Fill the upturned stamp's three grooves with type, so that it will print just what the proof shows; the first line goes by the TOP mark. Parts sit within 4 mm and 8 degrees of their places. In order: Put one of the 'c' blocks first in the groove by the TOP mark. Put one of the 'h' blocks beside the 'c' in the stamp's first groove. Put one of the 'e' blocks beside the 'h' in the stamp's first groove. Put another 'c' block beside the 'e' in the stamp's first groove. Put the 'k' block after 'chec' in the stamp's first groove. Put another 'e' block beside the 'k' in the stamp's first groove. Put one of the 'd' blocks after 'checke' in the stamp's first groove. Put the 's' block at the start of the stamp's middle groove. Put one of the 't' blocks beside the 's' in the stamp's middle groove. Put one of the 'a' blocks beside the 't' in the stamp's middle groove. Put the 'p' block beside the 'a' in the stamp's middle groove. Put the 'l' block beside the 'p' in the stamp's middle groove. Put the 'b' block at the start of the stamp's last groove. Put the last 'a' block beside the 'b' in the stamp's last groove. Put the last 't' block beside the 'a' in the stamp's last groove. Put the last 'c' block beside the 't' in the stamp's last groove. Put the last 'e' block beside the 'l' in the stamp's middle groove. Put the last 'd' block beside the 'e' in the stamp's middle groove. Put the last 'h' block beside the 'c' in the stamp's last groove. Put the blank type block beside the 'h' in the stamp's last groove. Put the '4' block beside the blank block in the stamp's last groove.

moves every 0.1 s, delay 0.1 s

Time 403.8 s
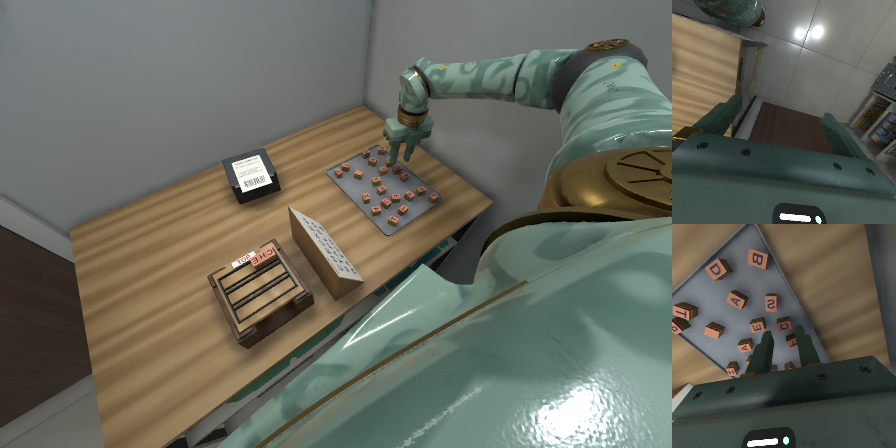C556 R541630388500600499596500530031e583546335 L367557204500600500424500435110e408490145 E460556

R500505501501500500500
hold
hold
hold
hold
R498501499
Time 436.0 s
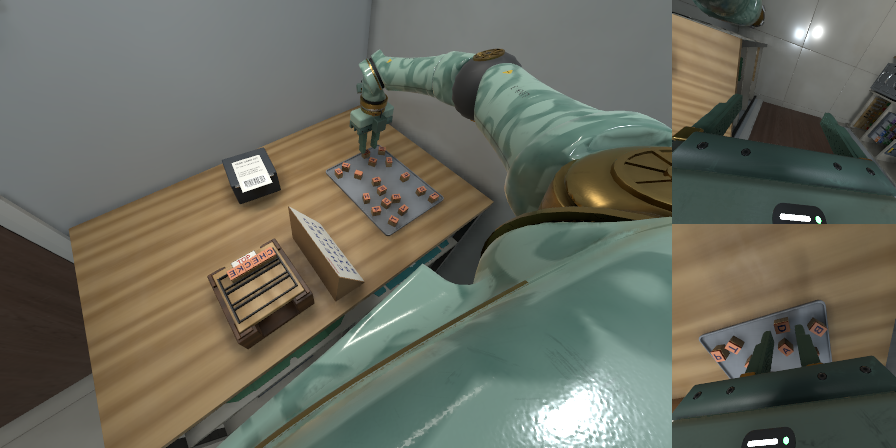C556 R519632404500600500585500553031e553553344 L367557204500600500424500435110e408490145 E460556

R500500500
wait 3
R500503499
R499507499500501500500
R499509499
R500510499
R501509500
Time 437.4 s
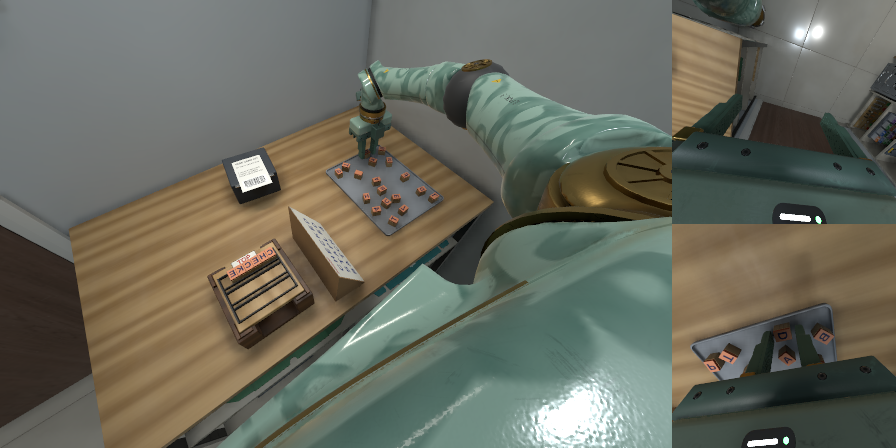C556 R519637404500600500585500553031e550556344 L367557204500600500424500435110e408490145 E460556

hold
hold
hold
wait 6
R500493499
R500484498
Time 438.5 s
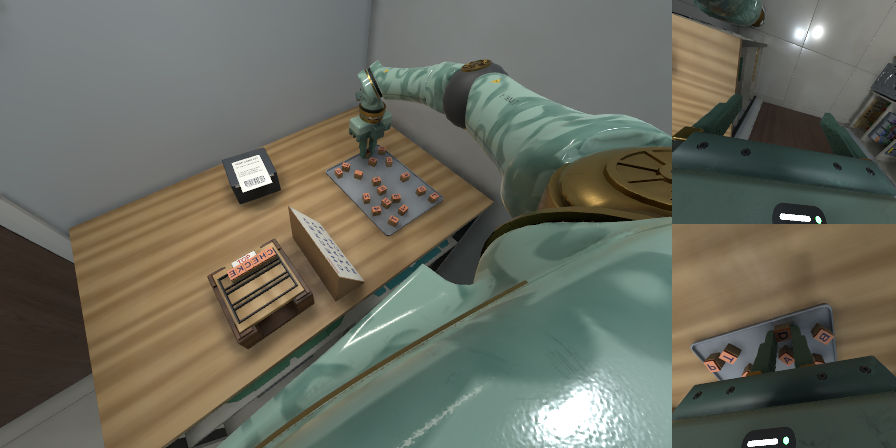C556 R519637404500600500585500553021e550556344 L367557204500600500424500435110e408490145 E460556

R497476494500502501500
R492473488500505501500
R482473474500510500500
R472474459500516500500e519480500
R466476450499519500500e514483499
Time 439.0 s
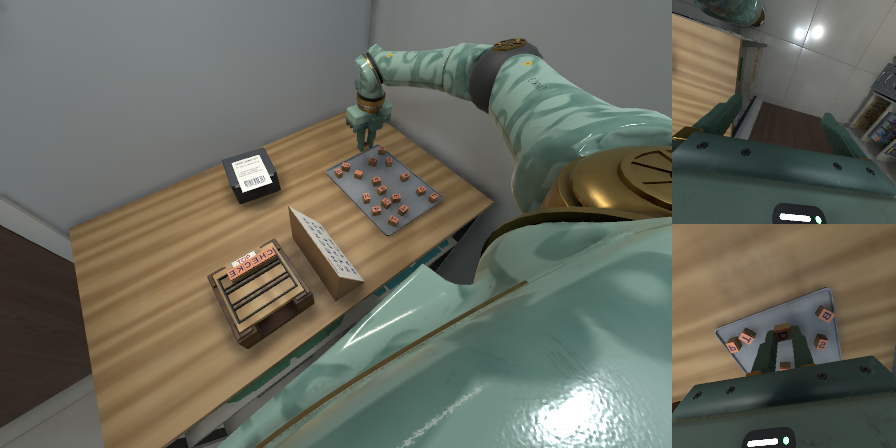C556 R515626398500600501589500546021e559548344 L367557204500600500424500435110e408490145 E460556

R463477447499520500500
R462479447499521500500
R461479446499521501500
R462480446499521501500
R462481445499521500500
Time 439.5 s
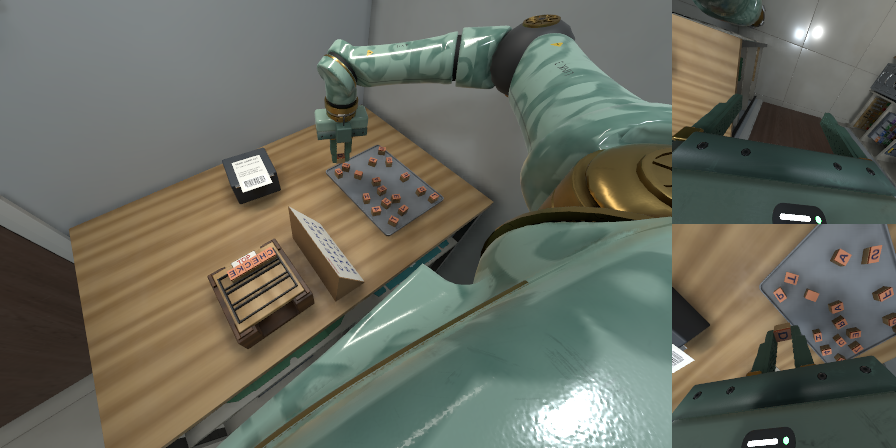C556 R497614372500600501599500512021e563543344 L367557204500600500424500435110e408490145 E460556

R462483446499521500500
R462485446499521500500
R462491447499521500500
R462496447499520500500
R462499446499521500500
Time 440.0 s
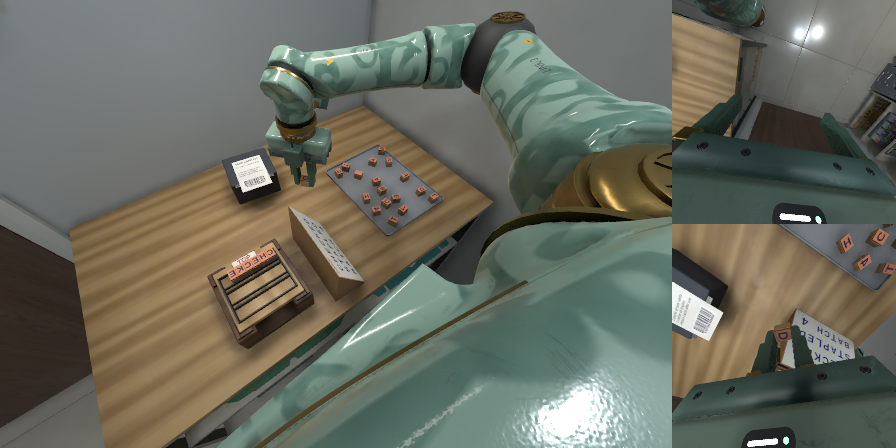C556 R477606344500600501596500474021e550543346 L367557204500600500424500435110e408490145 E460556

R463501447499521500500
R463503448500521501500
R463505447500521501500
R463506447500520501500
R465507449500520500500
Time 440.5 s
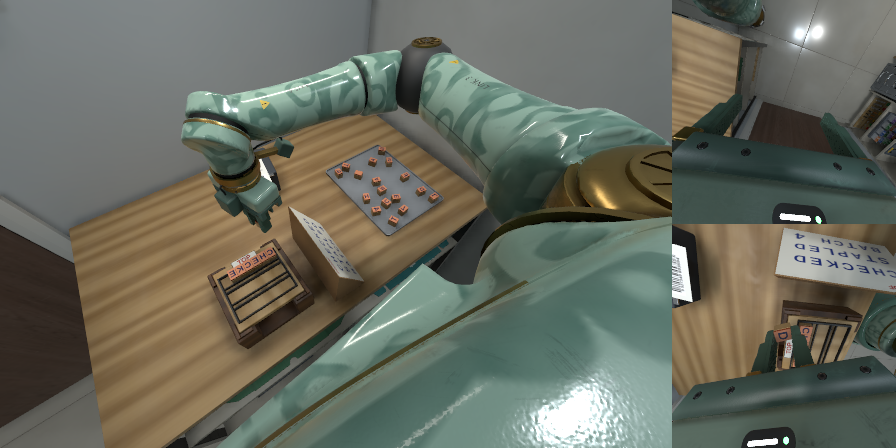C556 R458607315500600501580500440021e525550343 L367557204500600500424500435110e408490145 E460556

R469508455500518500500e456511479
R475508465499514501500
R485509477499509501500
R493509488
R497507496500502500500
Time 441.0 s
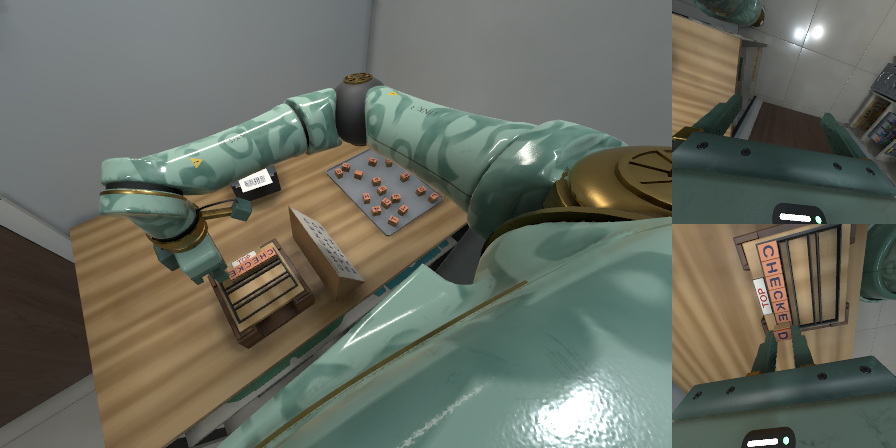C556 R443612294500600500560500420021e505556333 L367557204500600500424500435110e408490146 E460556

hold
hold
hold
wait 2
R501499501
hold
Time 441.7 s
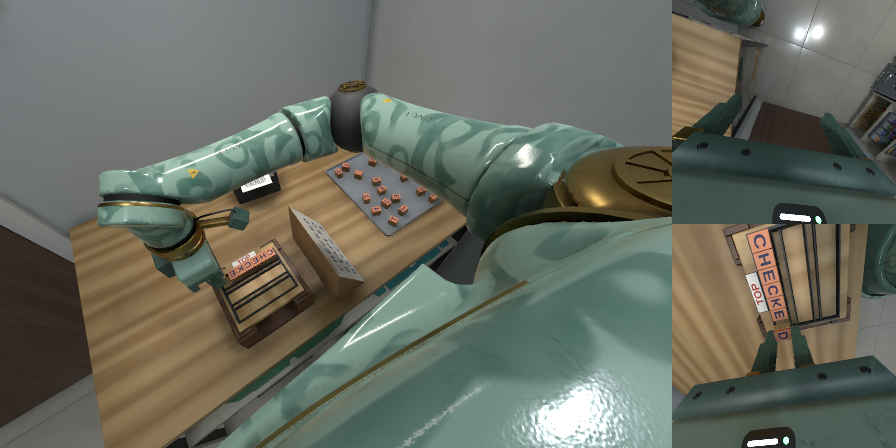C556 R442613293500600500558500419021e504557332 L367557204500600500424500435110e408490145 E460556

hold
hold
R501501500
R501503501
R501506501
R501508501
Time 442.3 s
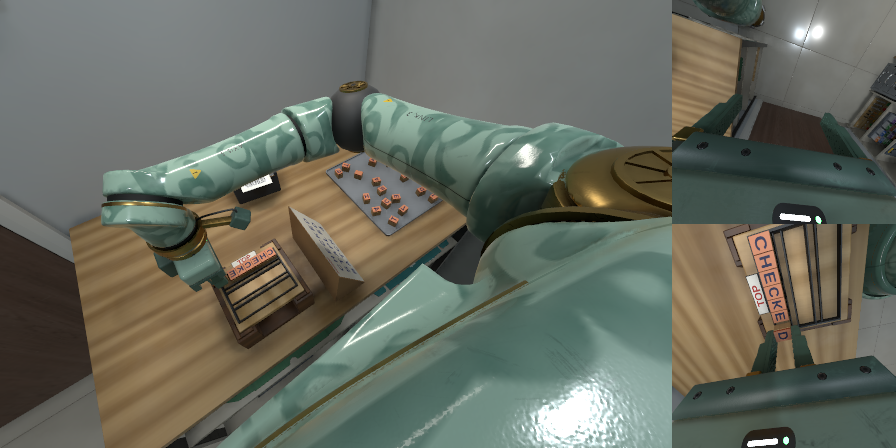C556 R443614294500600500558500419021e504558332 L367557204500600500424500435110e408490145 E460556

R502508501
R503508502
R502509501
R502511501
R502512501
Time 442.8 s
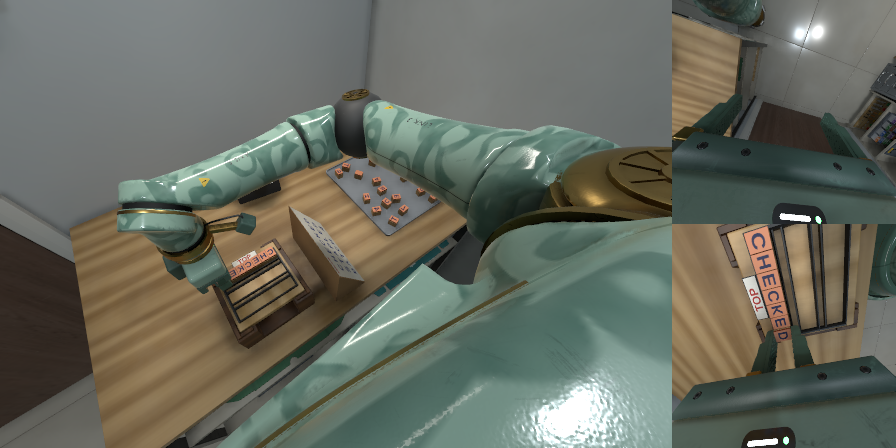C556 R443619294500600500558500419021e506560332 L367557204500600500424500435110e408490146 E460556

R502513501
R502512501
hold
hold
R502506500
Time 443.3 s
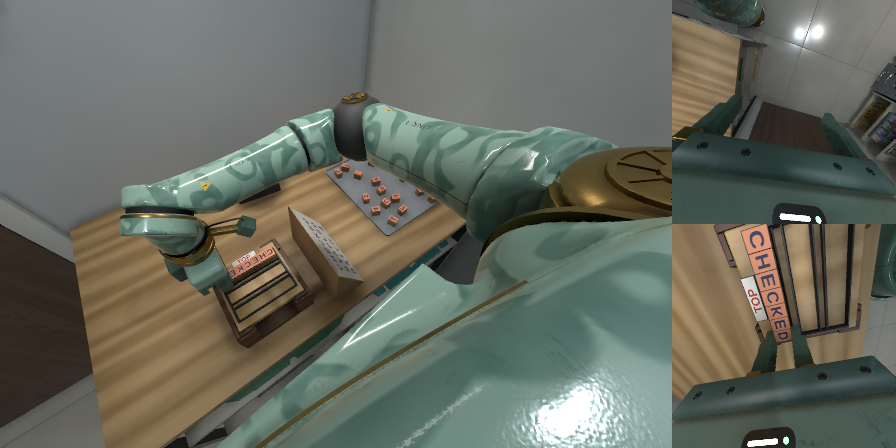C556 R443620294500600500559500419021e505561332 L366557204500600500424500435110e407490146 E460556

R501501500500500499510
R501499499500500499505
hold
hold
hold
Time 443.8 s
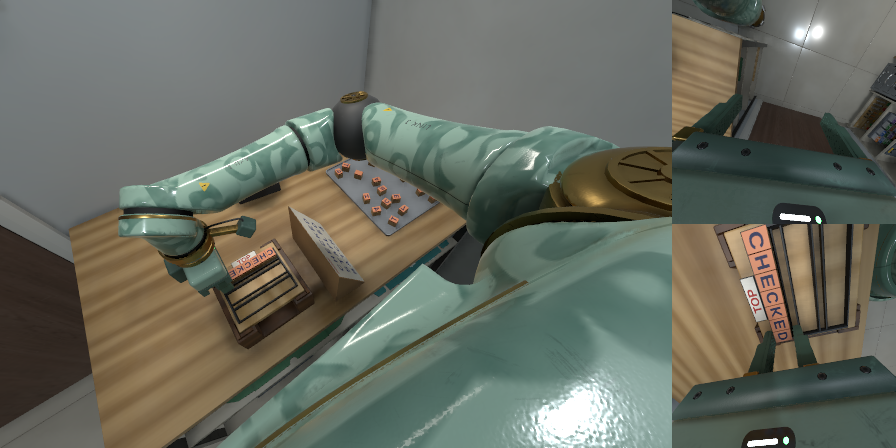C556 R443620294500600500559500419026e505561332 L367557204500600500424500435110e408490145 E460556

hold
R500494500
R501487501
R504483504
R509484510500501501505
R520486522500504500500
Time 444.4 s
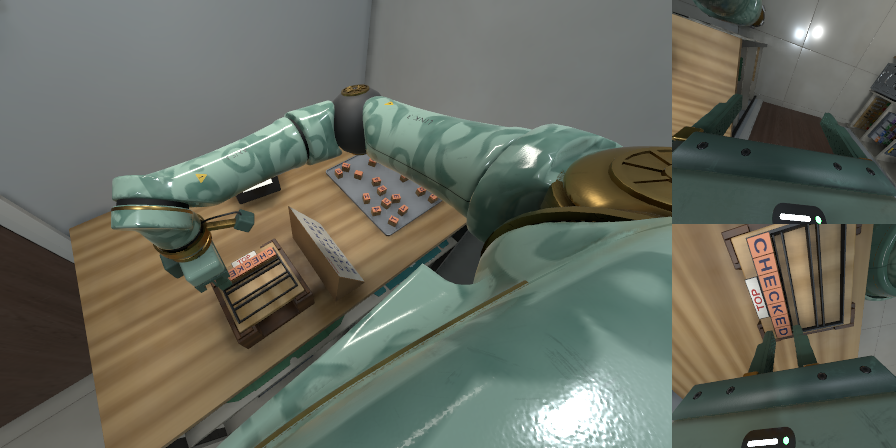C556 R444615294500600500558500419026e506558333 L367557204500600500424500435110e408490146 E460556

R531488533500506500500
R538489540500506500500
R541491543500506500500
R541495543500507499500
R541498543500507499500
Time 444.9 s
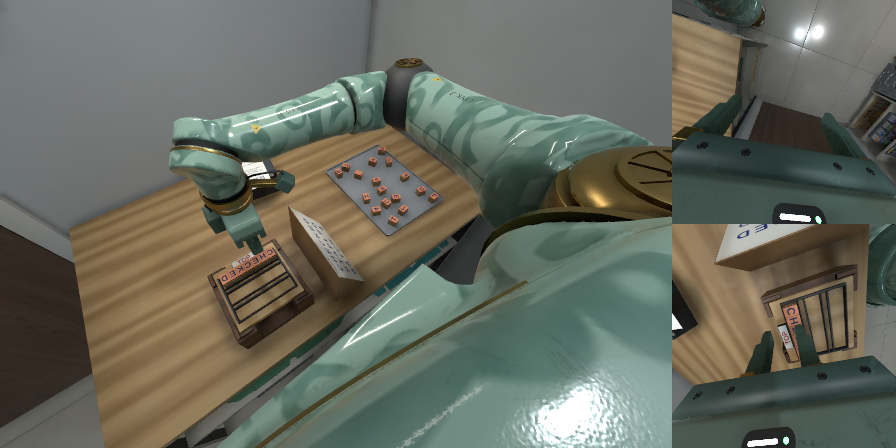C556 R459609312499600500551500414031e526554342 L367557204500600500424500435110e408490145 E460556

R541500544500507500500
R542500544500507500500
R541500543500507499500
R540500544501507499500
R540504544501508499500
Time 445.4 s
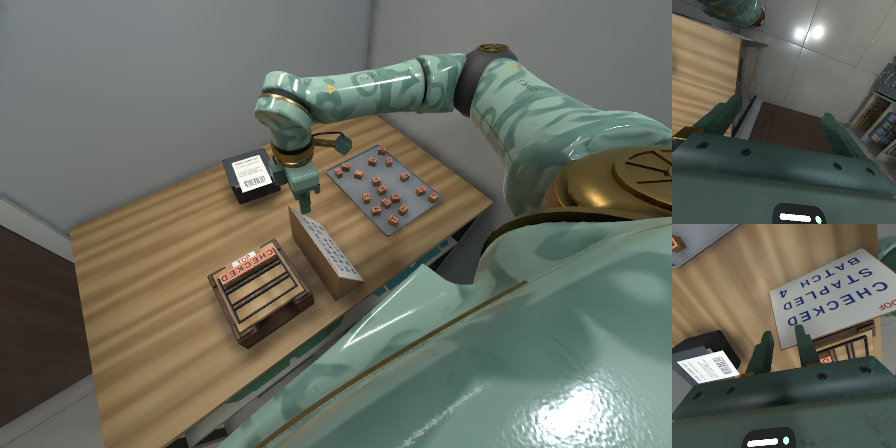C556 R481609335500600500539500408031e553551345 L367557204500600500424500435110e408490145 E460556

R541509543500507500500
R541512544500507500500
R541513544500507500500
R541513544501507500500
R541514544501507499500
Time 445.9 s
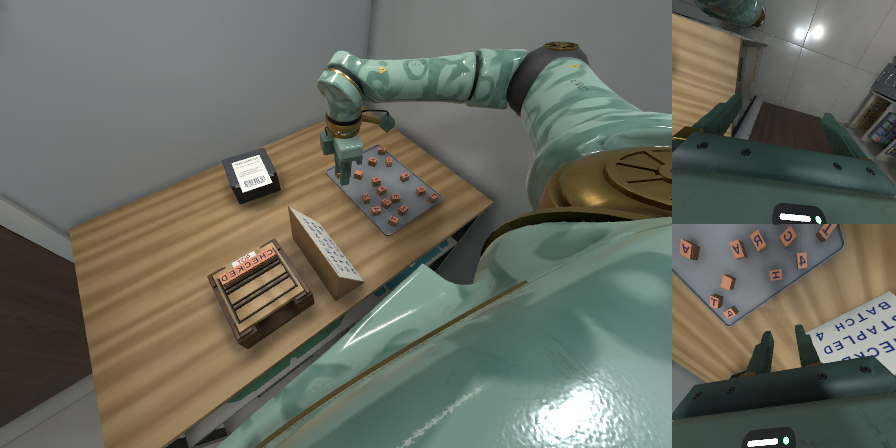C556 R502613359500600499527499404031e572549340 L367557204500600500424500435110e408490145 E460556

R541514543501507499500
R540515543501507500500
R540515543501507500500
R539515543501507500500
R535516537500506500500e494501503
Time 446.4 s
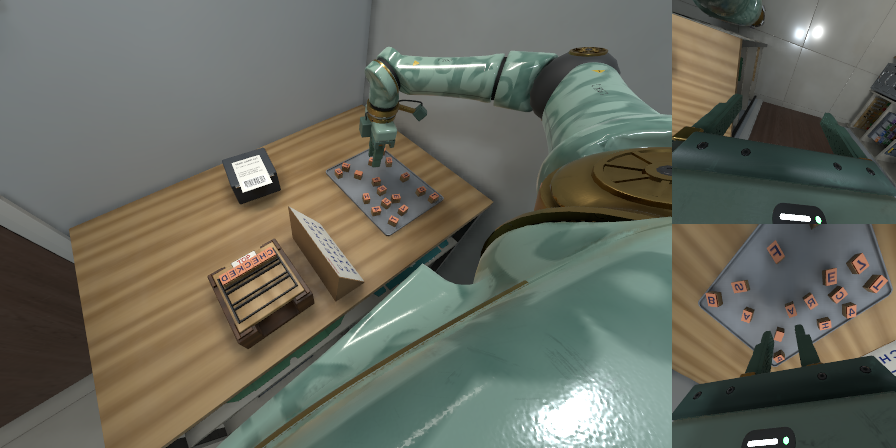C556 R523621382500600500514500401031e578549337 L367557204500600500424500435110e408490145 E460556

R527517530500505500500e491504503
R517517520501503500500
R508518509
R502512503
R500505501
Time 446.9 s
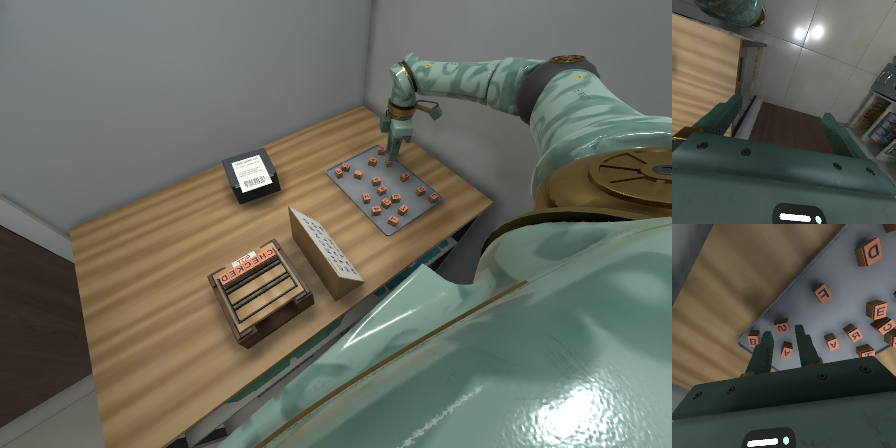C556 R536631395500600499507499400031e575552338 L367557204500600500424500435110e408490145 E460556

hold
hold
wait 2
R500500499500501500500
R499500499
hold
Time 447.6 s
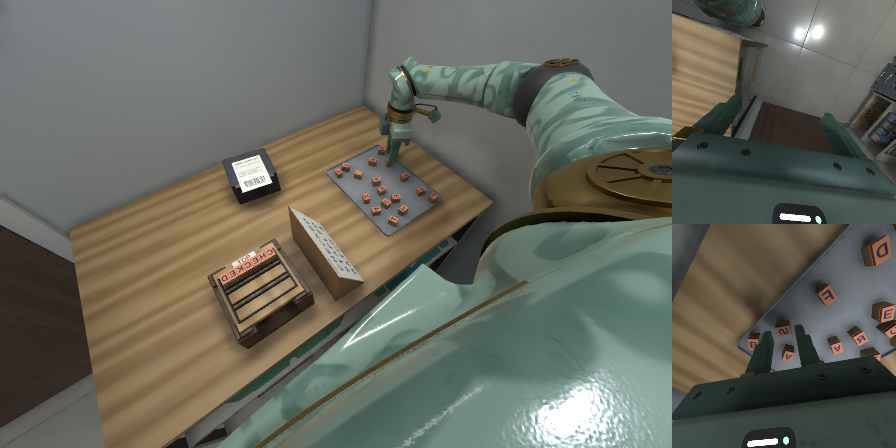C556 R536632396500600500507500400031e574553338 L367557204500600500424500435110e408490145 E460556

hold
hold
R500503500
R499507501
R499510501
R500510500
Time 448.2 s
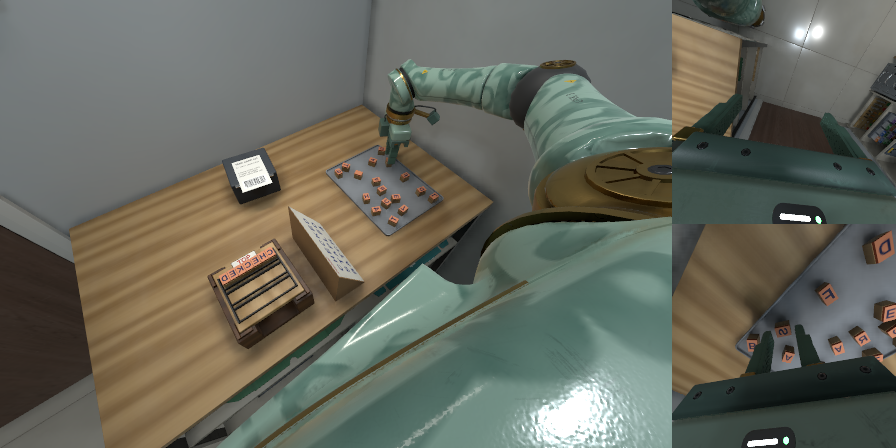C556 R535634396500600500506500400031e573554339 L367557204500600500424500435110e408490145 E460556

R500508500
R500506500
hold
hold
hold
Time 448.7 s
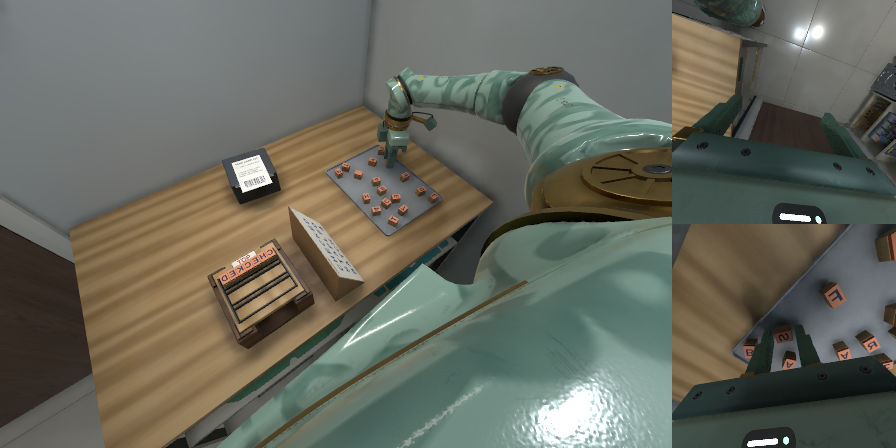C556 R535638396500600500506500400031e572556339 L367557204500600500424500435110e408490145 E460556

R500500500500500500469
R500500500
hold
hold
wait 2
R501492499
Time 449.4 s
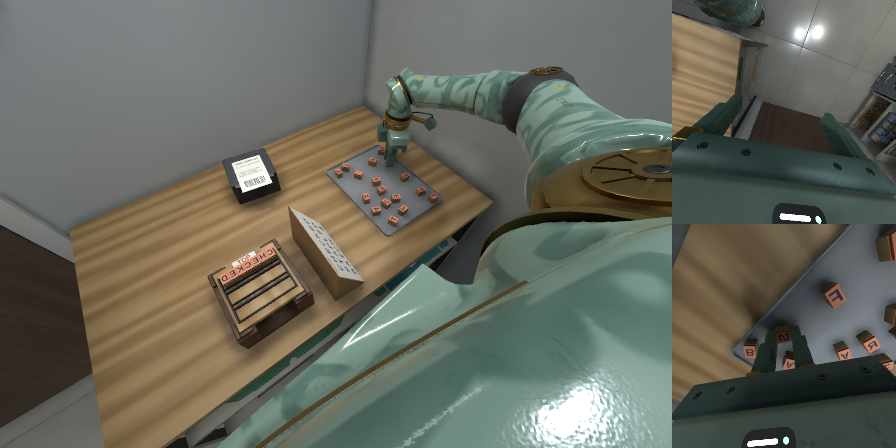C556 R535638396500600500506500400021e572556339 L367557204500600500424500435110e408490145 E460556

R500484498
R497476495
R491473488500498500500
R482474475500496500500
R473478462500494500500
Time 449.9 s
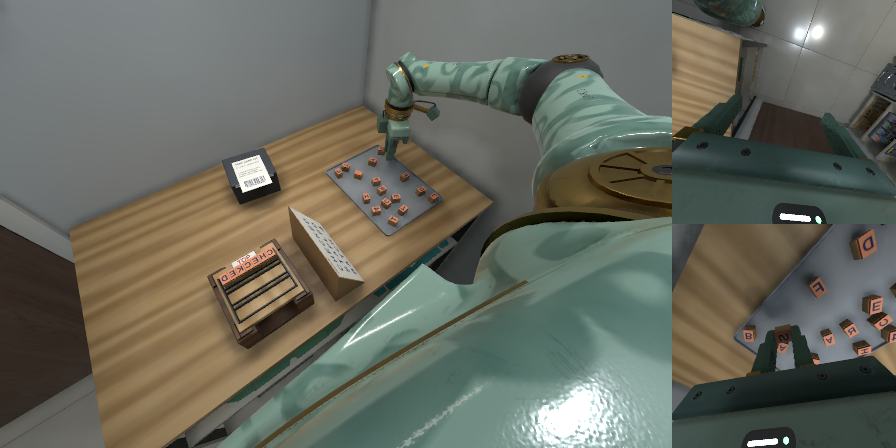C556 R532627392500600500508501400021e576552338 L367557204500600500424500435110e408490145 E460556

R467480453499492500500
R464481449499491500500
R463481448499491500500
R463482449499491500500
R463483449499491500500
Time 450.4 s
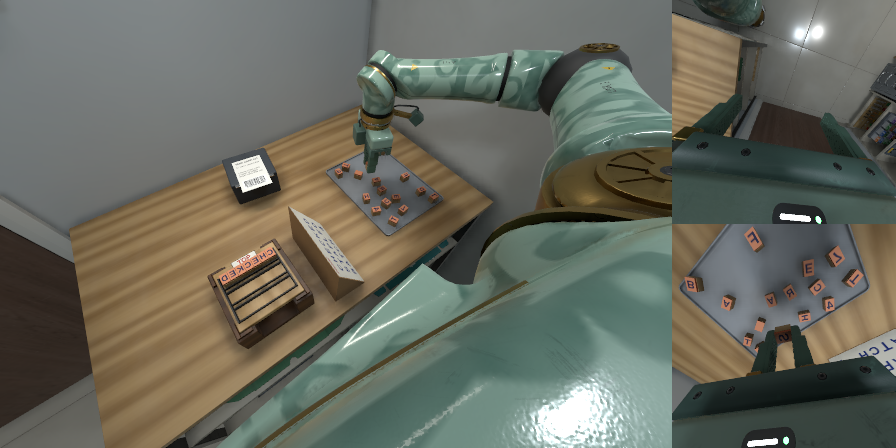C556 R515617368500600501523501403021e580548337 L367557204500600500424500435110e408490145 E460556

R463484449499491500500e482498509
R463484449499492500500
R462485449499491500500
R463486449499491500500
R463488449499491500500
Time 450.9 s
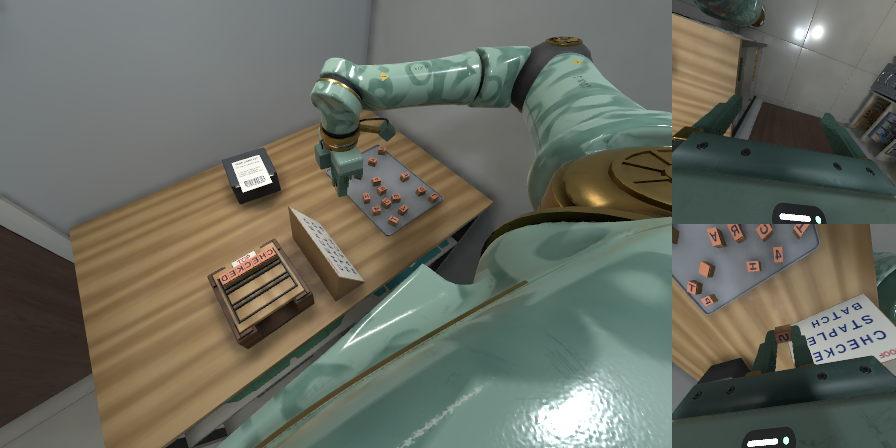C556 R496608341501600501538501407021e571548341 L367557204500600500424500435110e408490145 E460556

R463492449499492501500
R464497449499492501500
R465500450499491500500
R466501452499491500500
R470506458500493500500
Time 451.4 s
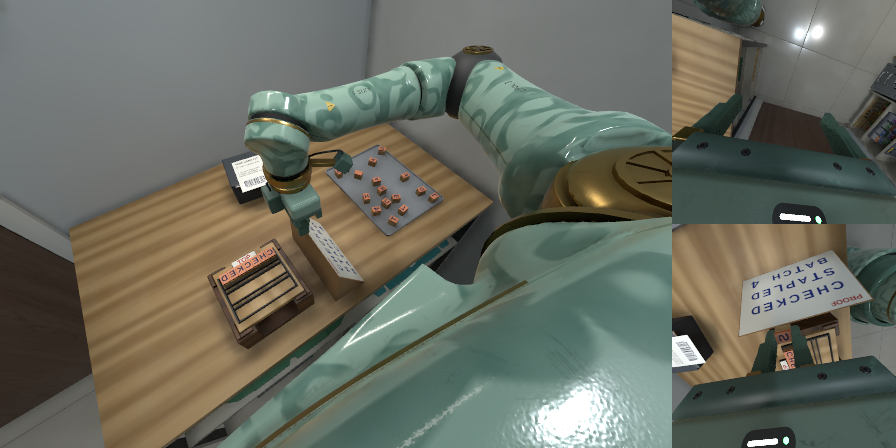C556 R477606314500600500552500415021e546552345 L367557204499600500424500435110e408490145 E460556

R476511466500494500500e461508494
R485515478
R492516489499498501500
R497511496
R500505499
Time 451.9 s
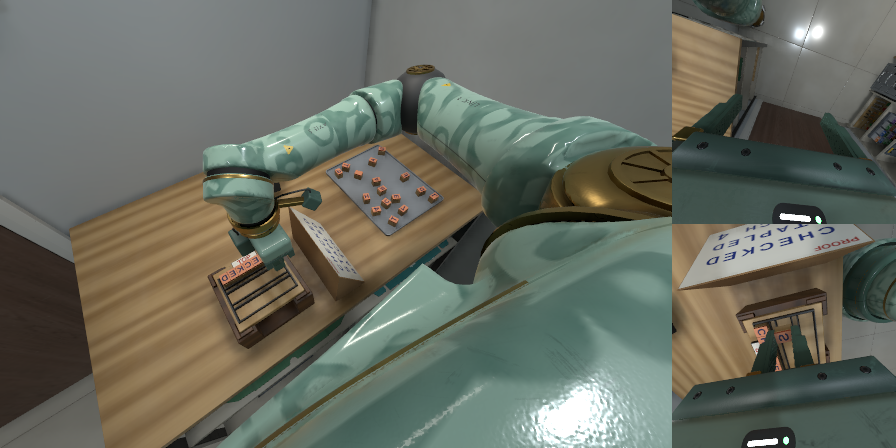C556 R468613301500600500558500419021e529557342 L367557204500600500424500435110e408490146 E460556

hold
hold
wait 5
R500501500
R499504500
R499508500
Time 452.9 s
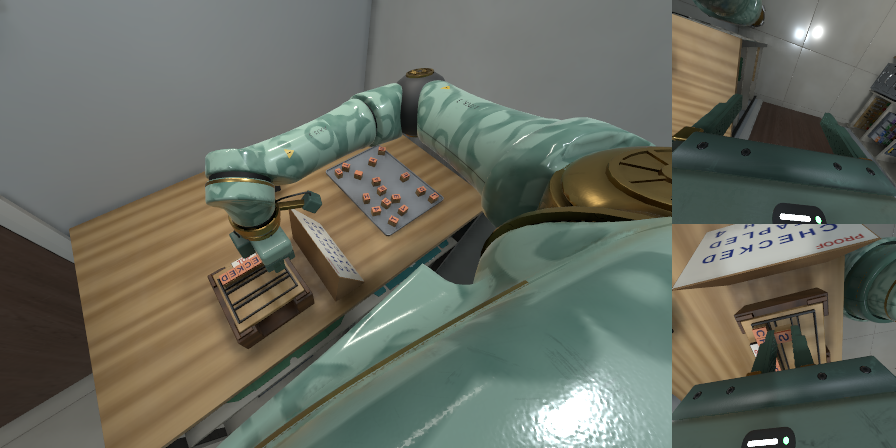C556 R468614301500600500558500419021e529558342 L367557204500600500424500435110e408490145 E460556

R500510500
R501510500
R502509500
R502507500
R502507501
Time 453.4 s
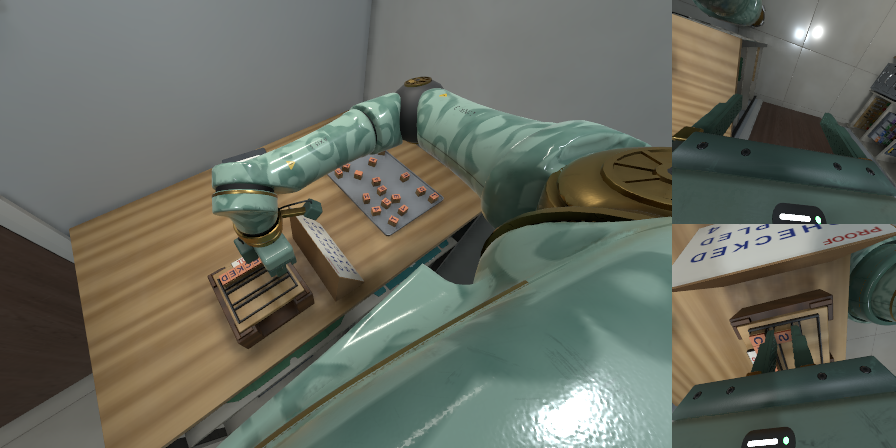C556 R468619301500600500558500419021e529561341 L367557204500600500424500435110e408490145 E460556

R502510501
R502513501
R502512501
hold
R502512501500500499500
hold
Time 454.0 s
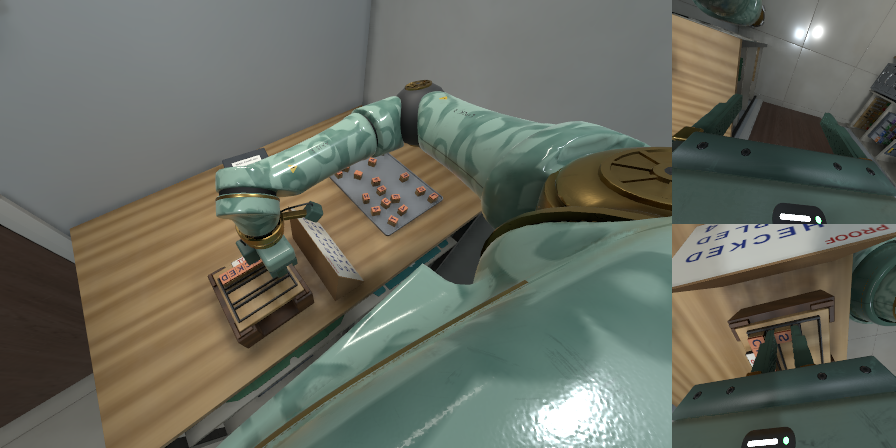C556 R468620302499600500558500419021e530562341 L366557204500600500424500435110e407490146 E460556

R502511501
R502506501
R501500501500500499510
R501499501500500499505
R501499500
hold
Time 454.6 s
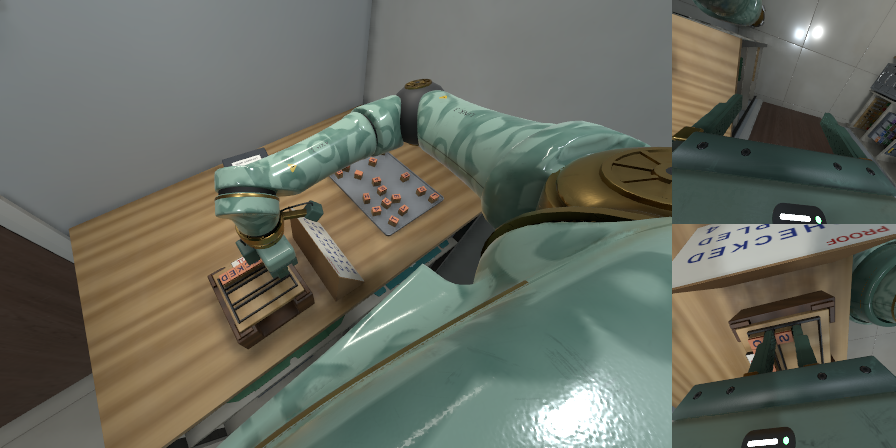C556 R468620301500600500559500419026e530561341 L367557204500600500424500435110e408490145 E460556

hold
hold
hold
R500493500
R501486500
R505476503500499500500
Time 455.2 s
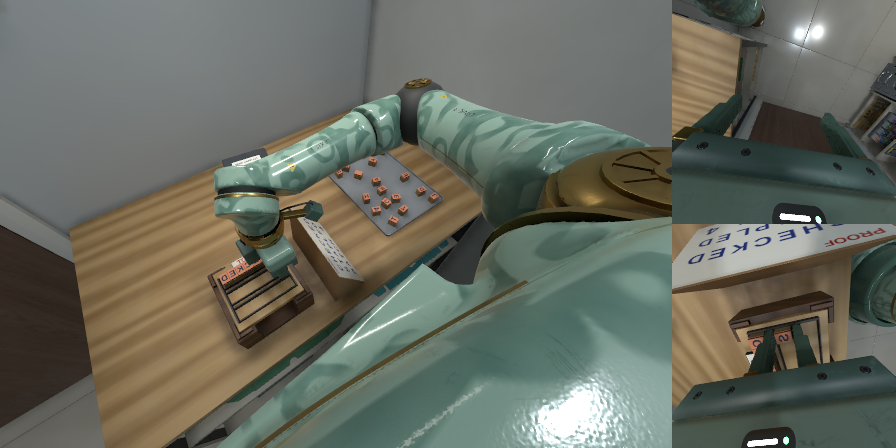C556 R468619301500600500559500419026e529561341 L367557204500600500424500435110e408490145 E460556

R512471507500498500505
R526479515500496500500
R539492523500494500500
R548499528500493500500
R552500530500492500500
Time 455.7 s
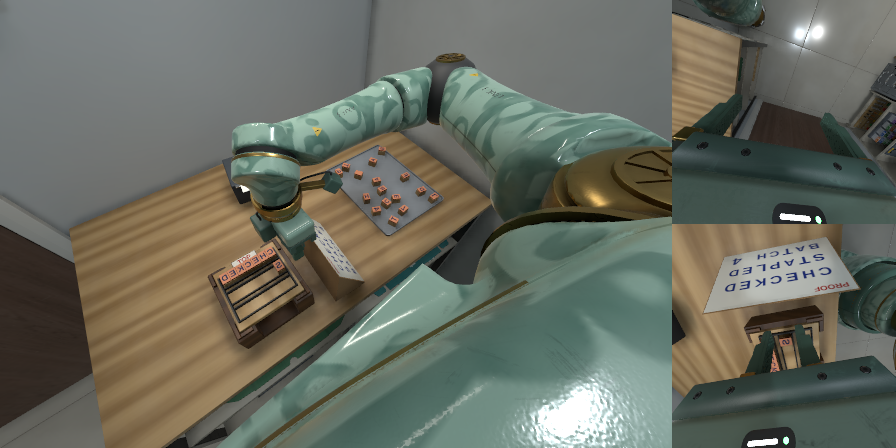C556 R478609308500600500563500422031e541553345 L367557204500600500424500435110e408490146 E460556

R551500530500492500500
R551501531500492499500
R551509531500492499500
R551518530500492499500
R552523530500492500500
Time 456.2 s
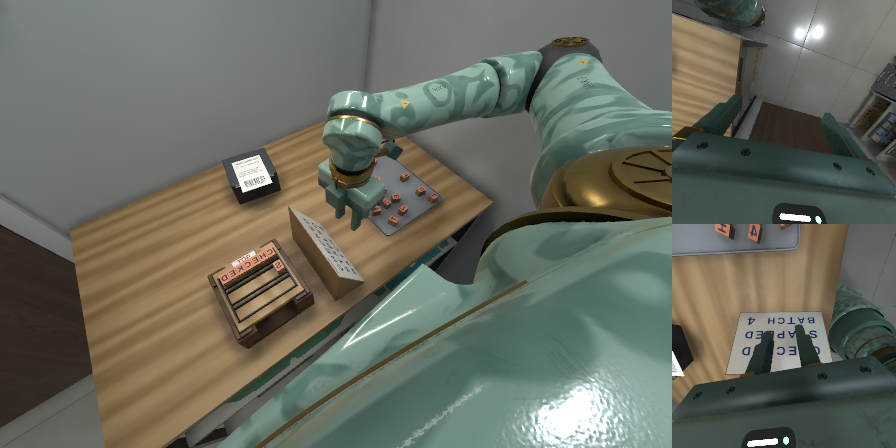C556 R505610324500600500574500433031e576547339 L367557204500600500424500435110e408490145 E460556

R550525530500492500500
R544526526501493500500
R535528521501494500500
R522529514
R512528507501498499500
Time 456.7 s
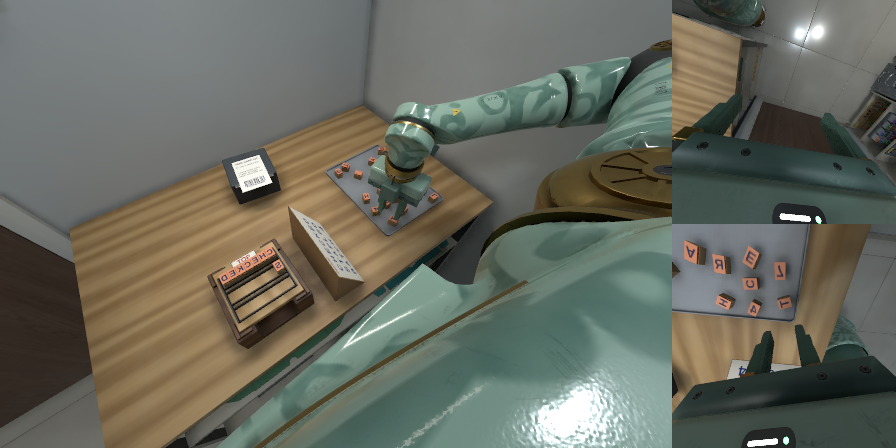C556 R529624339499600500582500443031e596542326 L367557204500600500424500435110e408490145 E460556

R504518503
R501507501500500500500
hold
hold
hold
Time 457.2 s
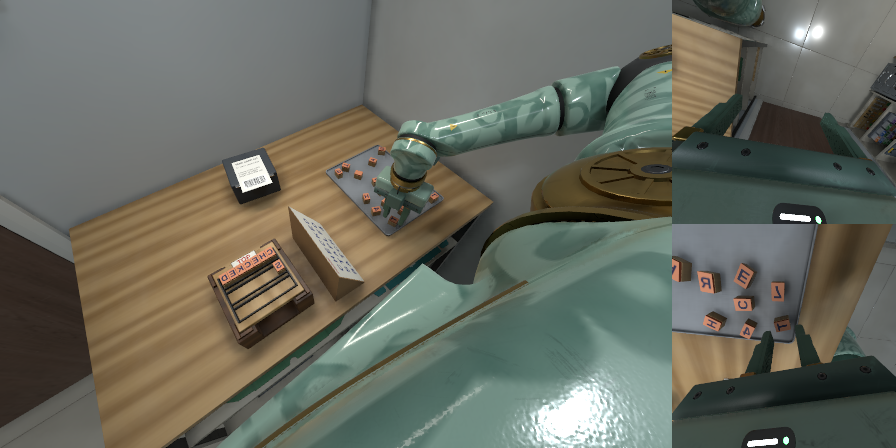C556 R532632341500600500583500444031e595544327 L367557204500600500424500435110e408490145 E460556

R500504501
R501509501
R501511501
R500510500
R500508499
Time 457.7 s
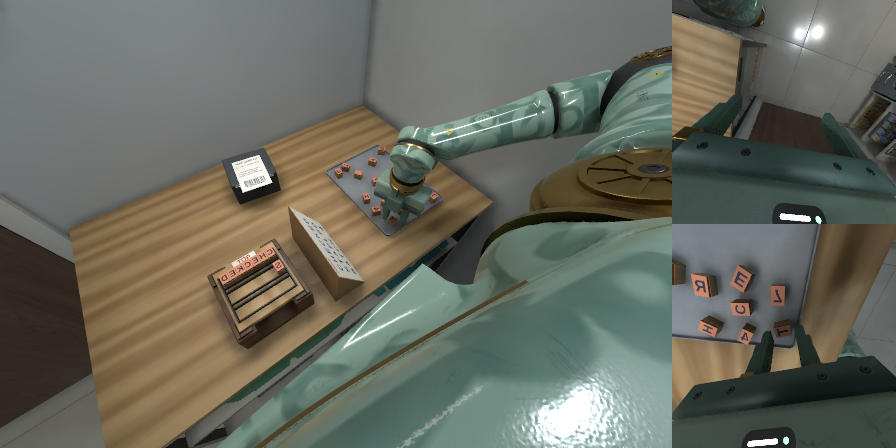C556 R532636341500600500583500444031e595545327 L367557204500600500424500435110e408490145 E460556

R500506499
hold
hold
R500499500500501500469
hold
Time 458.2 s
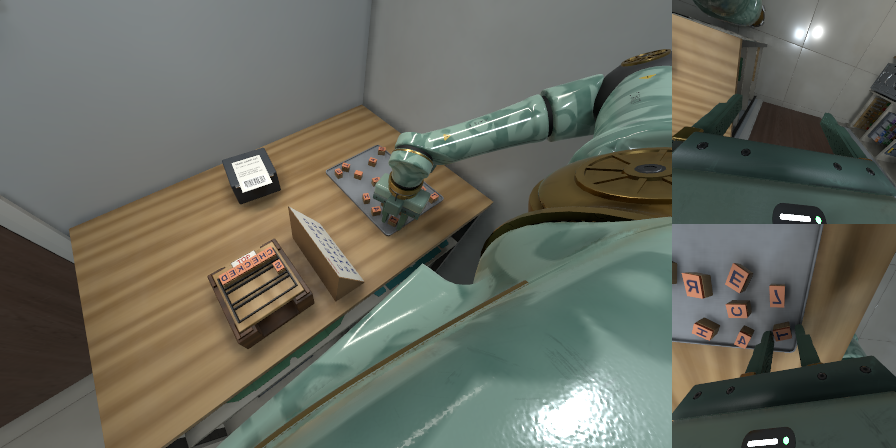C556 R532638341500600500583500444030e594546328 L367557204500600500424500435110e408490145 E460556

hold
R501500500
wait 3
R500492500
R499483499
R495473497
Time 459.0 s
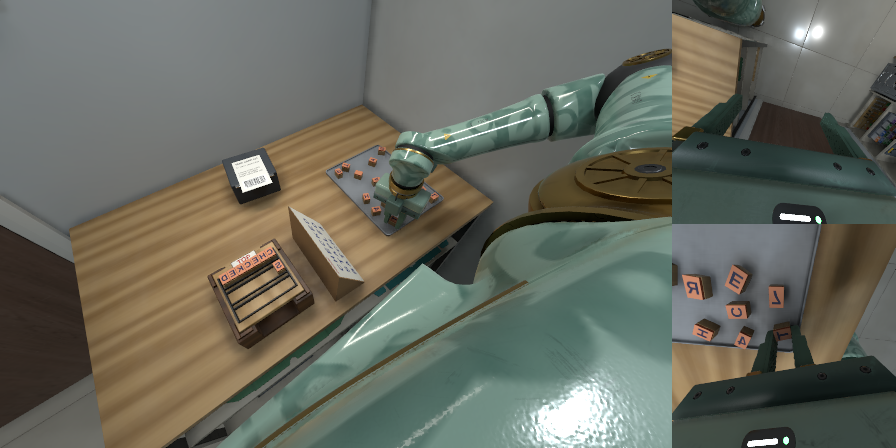C556 R532637341500600500583500444021e594546328 L367557204500600500424500435110e408490145 E460556

R489466493500501500500
R477465485500503500500
R464466478500505500500e482501515
R456467473500507500500
R454468472500507500500
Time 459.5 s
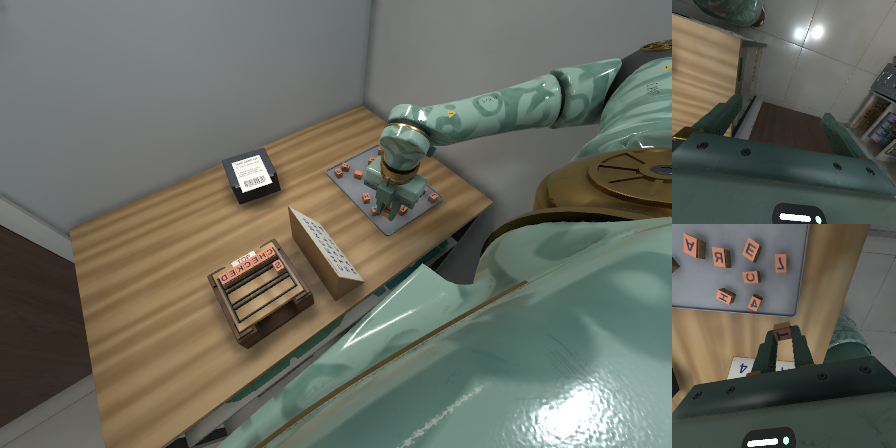C556 R523620335500600500580500440021e592544329 L367557204499600500424500435110e407490146 E460556

R452470470499507500500
R452474471499507500500
R453484471499507500500e442506522
R454494472500506500500
R453499471500507500500
